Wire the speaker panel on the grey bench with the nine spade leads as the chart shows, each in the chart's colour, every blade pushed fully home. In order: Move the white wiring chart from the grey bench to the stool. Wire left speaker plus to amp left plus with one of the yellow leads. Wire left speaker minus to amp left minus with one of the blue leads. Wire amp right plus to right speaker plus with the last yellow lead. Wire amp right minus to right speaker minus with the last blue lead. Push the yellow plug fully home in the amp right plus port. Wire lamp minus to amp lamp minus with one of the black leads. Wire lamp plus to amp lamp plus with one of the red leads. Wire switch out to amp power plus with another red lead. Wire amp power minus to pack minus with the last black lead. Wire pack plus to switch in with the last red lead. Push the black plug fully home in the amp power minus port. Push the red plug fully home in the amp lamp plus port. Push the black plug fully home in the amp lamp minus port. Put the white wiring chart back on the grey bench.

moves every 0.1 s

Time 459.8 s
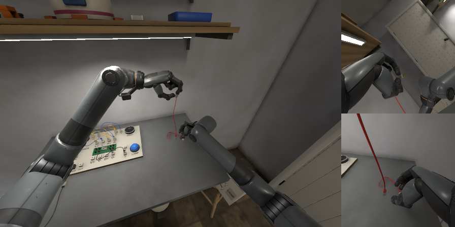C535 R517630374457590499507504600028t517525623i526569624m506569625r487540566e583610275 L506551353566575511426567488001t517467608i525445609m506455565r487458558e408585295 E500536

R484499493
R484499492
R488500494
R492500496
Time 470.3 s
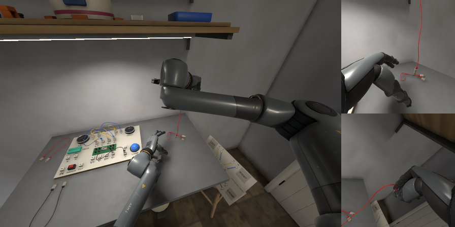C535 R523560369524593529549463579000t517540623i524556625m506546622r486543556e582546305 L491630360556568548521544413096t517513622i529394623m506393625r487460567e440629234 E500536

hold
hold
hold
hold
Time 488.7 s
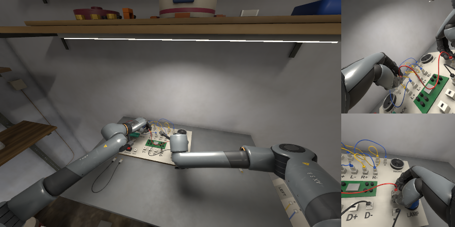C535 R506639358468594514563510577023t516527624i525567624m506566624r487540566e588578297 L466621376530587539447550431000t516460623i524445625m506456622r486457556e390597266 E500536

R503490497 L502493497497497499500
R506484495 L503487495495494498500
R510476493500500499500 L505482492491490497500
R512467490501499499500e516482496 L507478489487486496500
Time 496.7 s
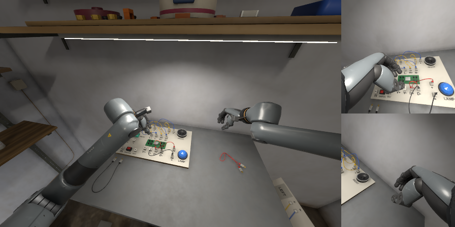C535 R569597363483597517498482598023t516527624i525567624m506566624r487540566e622536254 L473598356533595500519493402023t516473624i525434625m506434625r487460566e407602280 E500536

R519498506496502501500 L546486523502514512500
R509499503 L552491526502516514500
L552493526503516514500
R500500499 L548494523503515512500
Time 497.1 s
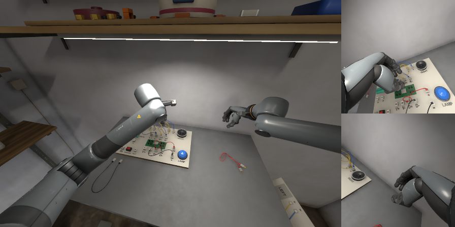C535 R574597364482597514500486599023t516527624i525567624m506566624r487540566e622535253 L493593366512599497498497400023t516473624i525434625m506434625r487460566e420590298 E500536

L541495519503513510500
L529497514502509507500
L518498509502506504500e513487509
L508500504501503502500
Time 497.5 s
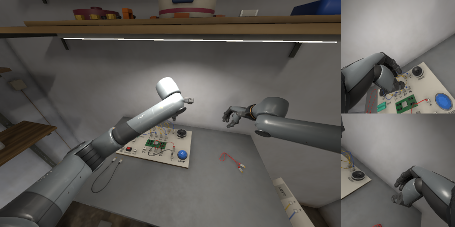C535 R574597364482597514500486599023t516527624i525567624m506566624r487540566e622535253 L506592372500600499484499401023t516473624i525434625m506434625r487460566e431582305 E500536

hold
hold
hold
hold
Lt500504501i500494502m500504498
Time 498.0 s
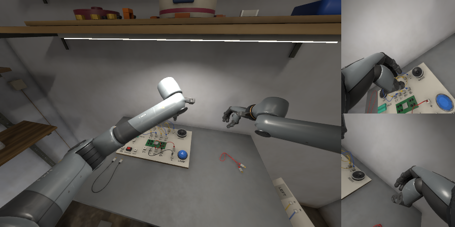C535 R574597364482597514500486599023t516527624i525567624m506566624r487540566e622535253 L507592372499600499483499401023t516473624i525434625m506434625r487460566e431581305 E500536

Lt500516502i502482503m500515486
Lt500529500i503470501m500523468
Lt501533497i503469497m500517458
Lt501525496m500507470
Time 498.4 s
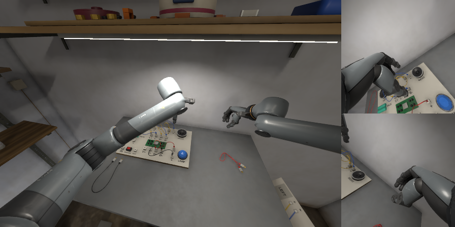C535 R574597364482597514500486599023t516527624i525567624m506566624r487540566e622535253 L507592372499600499483499401046t516494625i528409627m506454600r487460566e431581305 E500536

Lm500501486
Lm500500495
Lm500499496
hold
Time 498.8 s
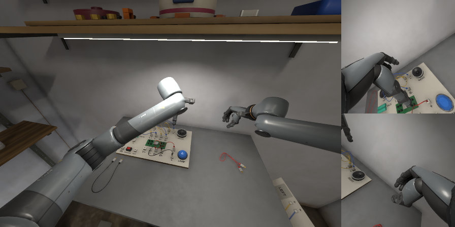C535 R574597364482597514500486599023t516527624i525567624m506566624r487540566e622535253 L507592372499600499483499401071t517513622i529395624m506457576r487460566e431581305 E500536

hold
Re501505500
Re502509500
R500500500499500500500e502510501
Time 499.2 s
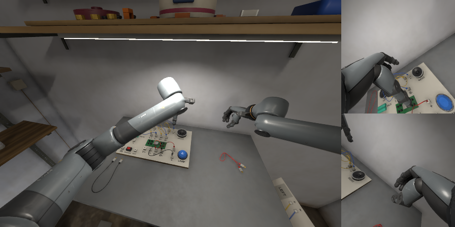C535 R574597364482597514500486599023t516527624i525567624m506566624r487540566e623537253 L507592372499600499483499401071t517513622i529395624m506456575r487460566e431581305 E500536

Re502509500
Re502511500
Re503513498
Re503513498
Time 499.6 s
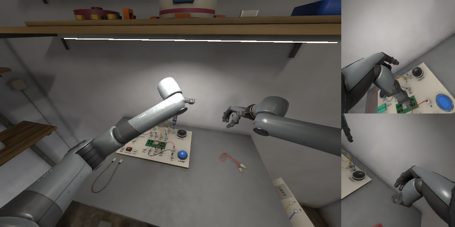C535 R574597364482598513500486599023t516527624i525567624m506566624r487540566e624542253 L507592372499600499483499401071t517513622i529395624m506456575r487460566e431581305 E500536

Re502515500
Re503517498
Re502522500
Re502527500
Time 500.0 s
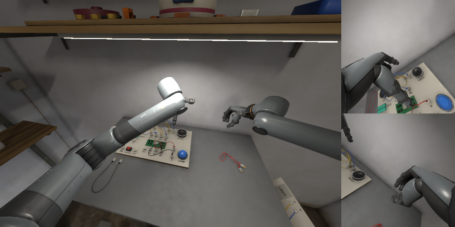C535 R574596364482598513500486599023t516527624i525567624m506566624r487540566e625549253 L507592372499600499483499401071t517513622i529395624m506456575r487460566e431581305 E500536

Re501529500 Le501500500
Re499532502
Re497538502
Re494543503
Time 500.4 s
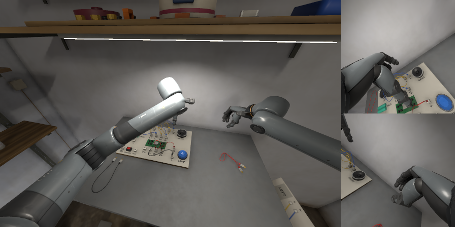C535 R574597364482598514500486599023t516527624i525567624m506566624r487540566e624564253 L507592372499600499483499401071t517513622i529395624m506456575r487460566e432582305 E500536

Re490545505
Re486545506
R499500500e483543507
Re488528505
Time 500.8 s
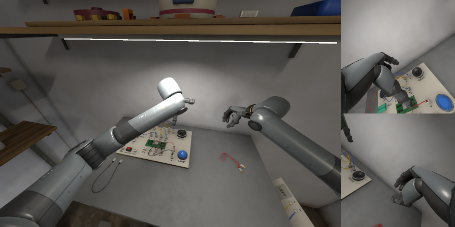C535 R574597364482597514500486599023t516527624i525567624m506566624r487540566e619583255 L507592372499600499483499401071t517513622i529395624m506456575r487460566e431582305 E500536

hold
R500499500
hold
hold
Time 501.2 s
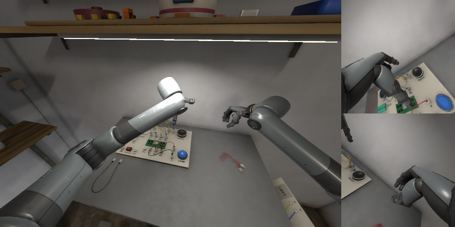C535 R574597364483598513500486599023t516527624i525567624m506566624r487540566e617585256 L507592372499600499483499401071t517513622i529395624m506456575r487460566e432581305 E500536

B500500499
B500500493
B500500481
R501500499 L501500500 B500500466
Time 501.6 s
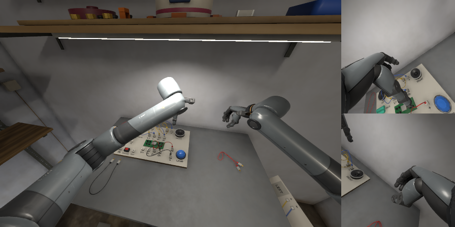C535 R575596364483598513500487599023t516527624i525567624m506566624r487540566e618585257 L507592372500600499483499401071t517513622i529395624m506456575r487460566e431581304 E500536

L503499499 B500500453
R503500499 L504499499 B500500443
B500500435
R501500499 B500500429
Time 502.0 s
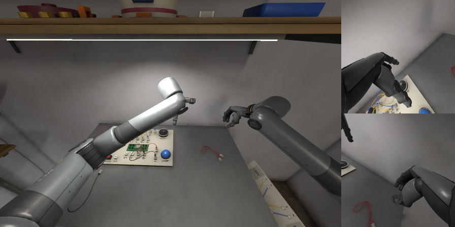C535 R575597364483598513500487599023t516527624i525567624m506566624r487540566e616585259 L507592372499600499483499401071t517513622i529395624m506456575r487460566e429581304 E500536

L500500499 B500500425
L501500499500501500500 B500500424
B500500424
B500500426
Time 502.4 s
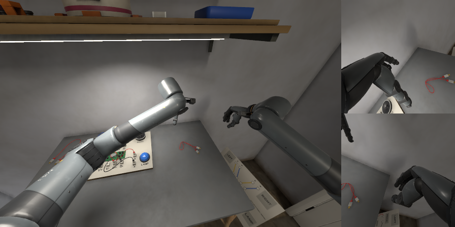C535 R575597364483598513500487599023t516527624i525567624m506566624r487540566e616585259 L508592372499600499482499402071t517513622i529395624m506456575r487460566e429581304 E500536

B500500432
B500500440
L498499500 B500500449
R498499500 B500500459
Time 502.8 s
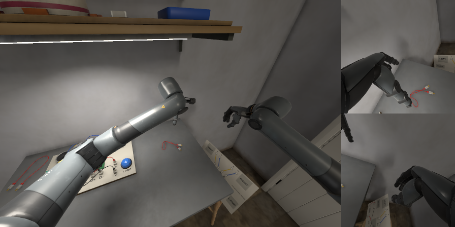C535 R575597364482598513500486599023t516527624i525567624m506566624r487540566e617585258 L507592372499600499482499402071t517513622i529395624m506456575r487460566e430581305 E500536

L498500500 B500500472
B500500486
R497500501 L497500500500499500500
hold
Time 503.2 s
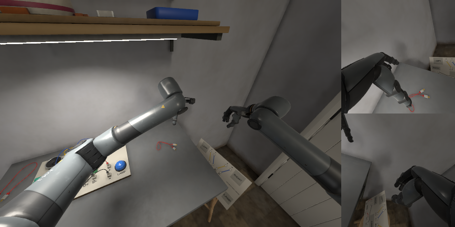C535 R574597364482598513500486599023t516527624i525567624m506566624r487540566e617585256 L507592372499600499483499401071t517513622i529395624m506456575r487460566e432581306 E500536

hold
hold
hold
L501507499500499500500t500497501i500502501
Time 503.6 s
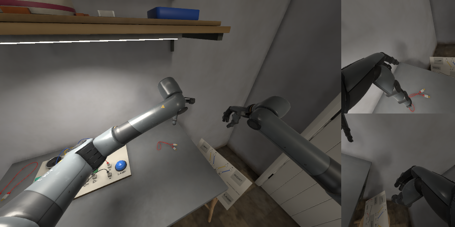C535 R574597364483598513500486599023t516527624i525567624m506566624r487540566e617585256 L507592372499600499483499401071t517513622i529395624m506456575r487460566e432581305 E500536

L500515499500497500500t499492502i499508501
L500527499500494500500t500488502i499511501
L501538499500491500500t500490501i499512500
L503549498500489500500t500490498i499511494
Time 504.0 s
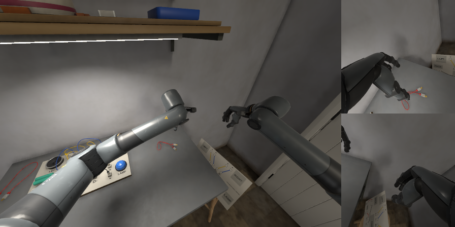C535 R574597364483598513500486599023t516527624i525567624m506566624r487540566e618585256 L507605372499600499493499400052t517501624i528409625m506456575r487460566e432587303 E500536

L503555498501488500500t500490492i499511488
L503558497501489500500t500489487i499511485e504521488
L502556497501490500500t500489486i499510490e505518489
L501551498501491500500t500489491i499511496e506516489
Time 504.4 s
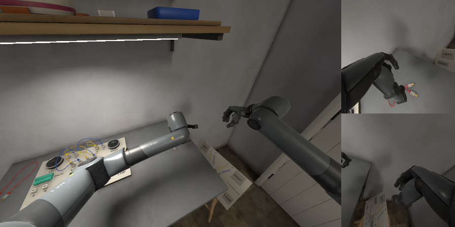C535 R574597364483598513500487599023t516527624i525567624m506566624r487540566e617585256 L508627371499600500508500400032t517488612i527423610m506456575r487460566e434595298 E500536

L501545498500493499500t500489496i499510499e506514490
L501537499500496499500t500490499i499506500
L500527500t500497499i500504499
L499518500i500502500
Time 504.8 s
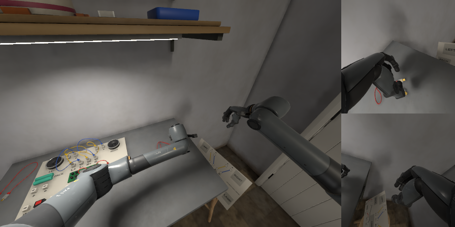C535 R574597364483598513500486599023t516527624i525567624m506566624r487540566e617585256 L509643371500600500515500401015t517476608i526433609m506456575r487460566e437601295 E500536

L499511500t500500499
L500505499t500498500
L500502499t500496501
Lt500498500i500503499m500500499
Lt500499500i500501500m500501500
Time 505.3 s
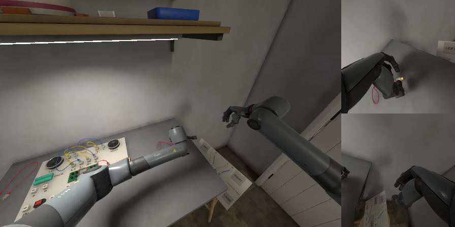C535 R574597364483598513500486599023t516527624i525567624m506566624r487540566e617585256 L509646371500600500515500401012t517474608i526435609m506456575r487460566e437601294 E500536

Lt500499500m500501500
Li500499500m500500501
L500500500i500499500m500499500
L500502500
L501504500
L501506501500499501500
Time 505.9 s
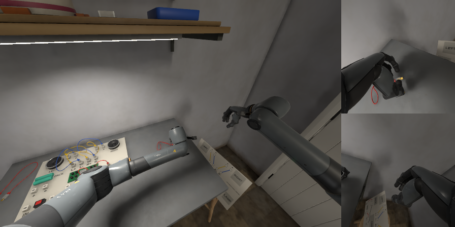C535 R574597364483598513500486599023t516527624i525567624m506566624r487540566e617585256 L509647371500600500515500401011t517473608i526434609m506456575r487460566e437602294 E500536

L501506501
L500505500
L500505500
L500505501
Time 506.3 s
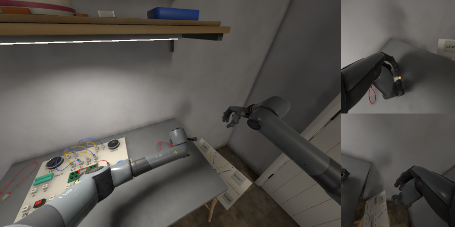C535 R574597364483598513500486599023t516527624i525567624m506566624r487540566e617585256 L509650371499600500516500401012t517473608i526434609m506456575r487460566e438602294 E500536

L500505500
L500505500
L500504500
L500504500
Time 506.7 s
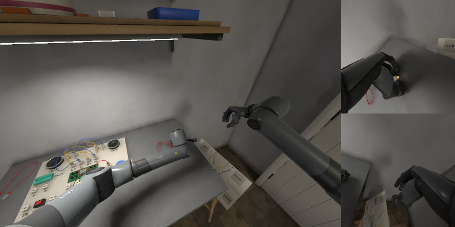C535 R574597364483598513500486599023t516527624i525567624m506566624r487540566e617585256 L509652371499600500516500401011t517473608i526434609m506456575r487460566e439602293 E500536

L500505500
L500500500
hold
hold
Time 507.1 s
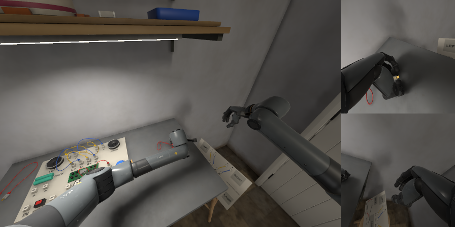C535 R574597364483598513500486599023t516527624i525567624m506566624r487540566e618585256 L509652371499600500516500401012t517473608i526434609m506456575r487460566e439603293 E500536

hold
hold
hold
L499499500
L497499500500501499500
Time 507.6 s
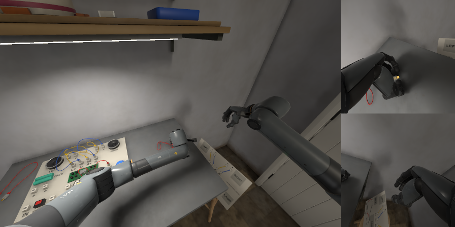C535 R574597364483598513500486599023t516527624i525567624m506566624r487540566e617585256 L509652371500600500515500401012t517473608i526434609m506456575r487460566e439603293 E500536

L495499500
L493500500
L492500501
L493500501
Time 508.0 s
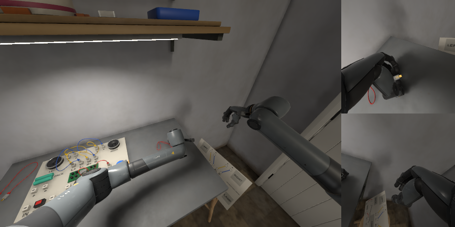C535 R574597364483598513500486599023t516527624i525567624m506566624r487540566e618585256 L506652372500600500515500401012t517473608i526434609m506456575r487460566e436603293 E500536

L494500500
L495500500
hold
hold
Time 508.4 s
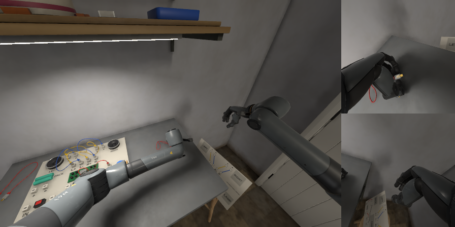C535 R574597364483598513500486599023t516527624i525567624m506566624r487540566e618585256 L504652372500600500515500401012t517473608i526434609m506456575r487460566e435603292 E500536

hold
Lt500495500i500505500
hold
Li500505500
Li500505500
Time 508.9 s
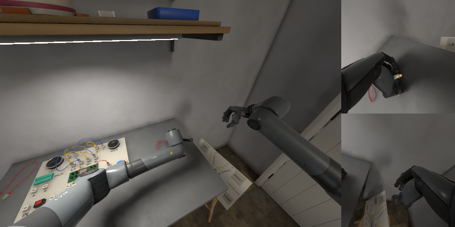C535 R574597364483598513500486599023t516527624i525567624m506566624r487540566e617585256 L505652372500600500515500401004t517469608i525440609m506456575r487460566e435603292 E500536

Li500505500
Lt500499500i500505500
Lt500501499i500501499
L500501500t501498498i500502498m500500498r500500498
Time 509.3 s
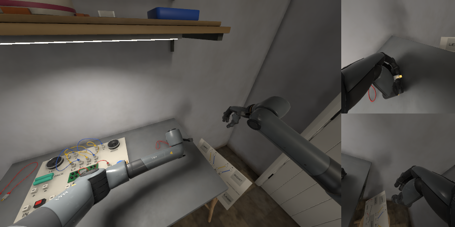C535 R574597364483598513500486599023t516527624i525567624m506566624r487540566e617585256 L505652372500600500515500401003t517469608i525443610m506456575r487460566e435603292 E500536

L500502500m500500497r500500497
Lt501495499i500504499m500500497
L499502500t500496499m500500497r500500497
Lm500500497r500500497
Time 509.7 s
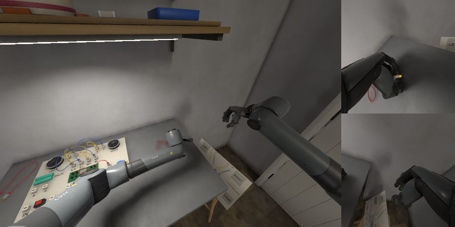C535 R574597364483598513500486599023t516527624i525567624m506566624r487540566e617585256 L505652372501600500515500401002t517468607i525443609m506456571r487459562e435603292 E500536

Li500504498m500500497
Lm500500497r500500497
Lm500500497
hold
Lm500500498r500499499
hold
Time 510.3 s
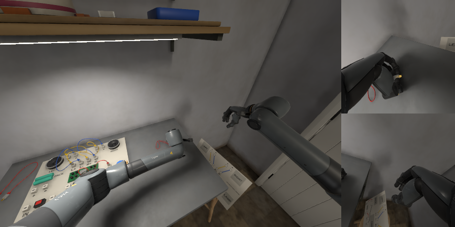C535 R574597364483598513500486599023t516527624i525567624m506566624r487540566e617585256 L505652372501600500515500401002t517468607i525444609m506456566r487459559e435603292 E500536

hold
Rt500497500i500503500m500503500 L500500499
L500496499
Rm500503500 L499490500500500499500
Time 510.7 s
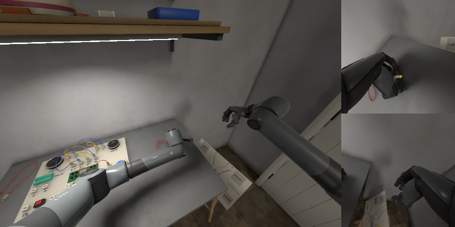C535 R574597364483598513500487599027t516525624i526569624m506568624r487540566e617585256 L505651371500600500515500401001t517468607i525444609m506456566r487459558e435603292 E500536

L499482500499501497500
L499473498497502494500
L499464497496504489500
L498456497494505484500
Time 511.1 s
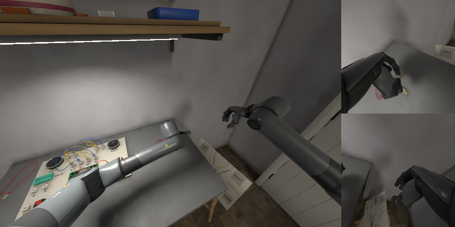C535 R574597364483598513500486599029t516524624i526569624m506569625r487540566e617585256 L505640371510599496511495401001t517467607i525445608m506456566r487458558e430602292 E500536

L498449496492506481500e482492501
L498446496490507479500e484491502
R499501500 L498446496490507478500e488493502
R495504499501498502500 L498446495490507478500
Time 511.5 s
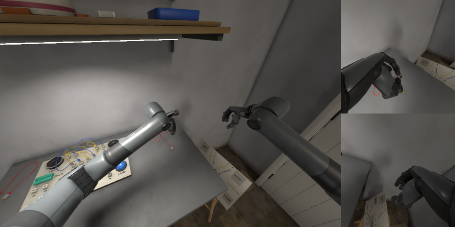C535 R574597364482597513500486599029t516524624i526569624m506569625r487540566e617585256 L505615368541589479496479402001t517467607i525445608m506456566r487458558e424599293 E500536

R489507498501496504500 L499447495490507478500
R481514496502494507500 L499446495490507478500
R472520495504491510500 L499446495491507478500
R465526494505488513500 L500447495491507477500
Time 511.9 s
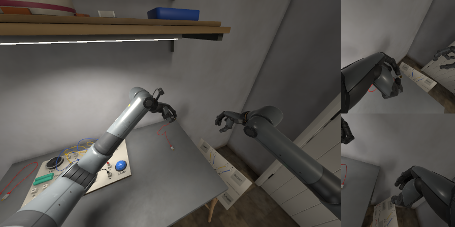C535 R564604363469594515491481598029t516524624i526569624m506570625r487540566e615591253 L506591365564567462477470407001t517467607i525445608m506456566r487458558e423597294 E500536

R460530494505487514500 L500448494490507477500
R458532494505486515500 L500449492490507477500
R458532494506486516500 L501450491490507477500t501496499i500503499r500499499
R458533493506486516500 L502449490490508477500
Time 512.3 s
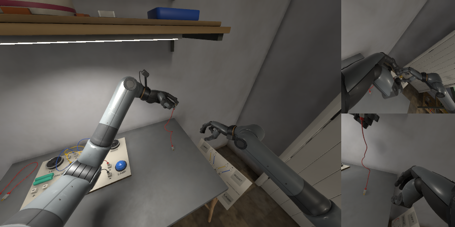C535 R545617360446583513476470592029t516524624i526569624m506570625r487540566e609601250 L506567361577536447457468416000t517467607i525445608m506456566r487458558e427595296 E500536

R459531494505486515500 L503451489490508477500
R462528495505487514500 L502456490491507478500
R467524496504489512500 L502463491492506482500
R476518497503492509500 L502473493494504487500
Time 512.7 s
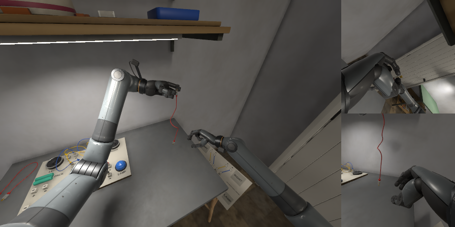C535 R530628358431572508468459585029t516524624i526569624m506570625r487540566e603608251 L507550356577509437441472424000t517467608i525445609m506456566r486458558e432595298 E500536

R485511498502495506500 L501483496496502491500
R493505498 L500492498
L500498499
hold
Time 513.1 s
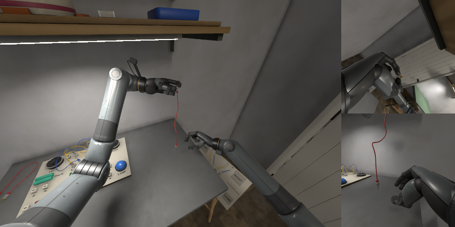C535 R526631358427568506466456583029t516524624i526569624m506570624r487540566e600610252 L508545355576501435438474426000t517467608i525445609m506456566r486458558e434595298 E500536

hold
hold
hold
hold
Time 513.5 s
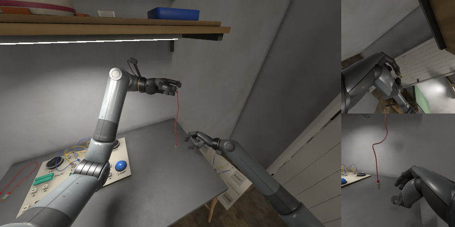C535 R526631358427568506466456583029t516524624i526569624m506570624r487540566e600610252 L508545355576501435438474426000t517467608i525445609m506456566r486458558e434595298 E500536

hold
hold
hold
hold
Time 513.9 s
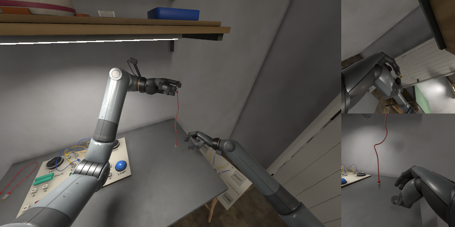C535 R526631358427568506466456583029t516524624i526569624m506570624r487540566e600610252 L508545355576501435438474426000t517467608i525445609m506456566r486458558e434595298 E500536

hold
hold
hold
hold
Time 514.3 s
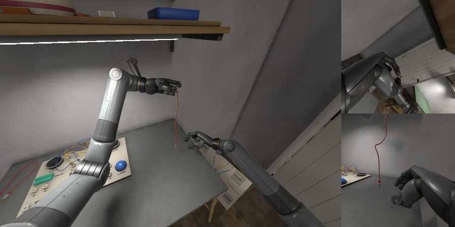C535 R526631358427568506466456583029t516524624i526569624m506570625r487540566e600610252 L508545355576501435438474426000t517467608i525445609m506456566r486458558e434595298 E500536

hold
hold
hold
L500499500500498500500
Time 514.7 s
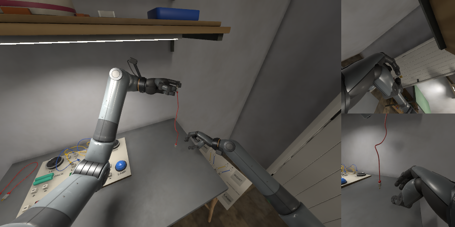C535 R526631358427568506466456583029t516524624i526569624m506570625r487540566e600610252 L508545355576501435438474426000t517467608i525445609m506456566r486458558e434595298 E500536

L499499499500495500500
L499500499500491500500
L498500498500488500500
L498500498500484500500
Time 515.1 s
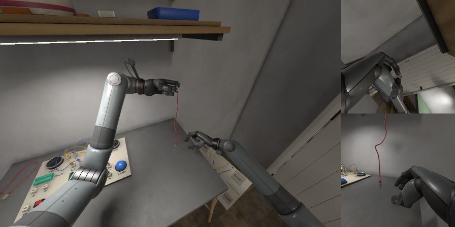C535 R526631358427568506466456583029t516524624i526569624m506570625r487540566e600610252 L507545355585501448450474417000t517467608i525445609m506456566r486458558e432599295 E500536

L498500498500481500500
L499500498500481500500
L499499498500481500500
L499499497500481500500
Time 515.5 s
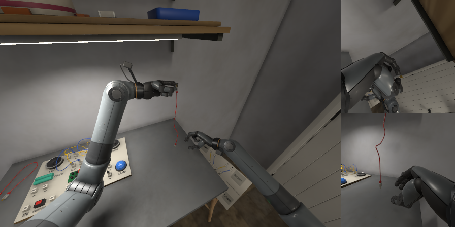C535 R526631358427568506466456583029t516524624i526569624m506570624r487540566e600610252 L507545356597501475476474407000t517467608i525445609m506456566r486458558e429606288 E500536

L499500497500480500500
L500500497500480499500
L500500498500481499500
L500500498500483500500
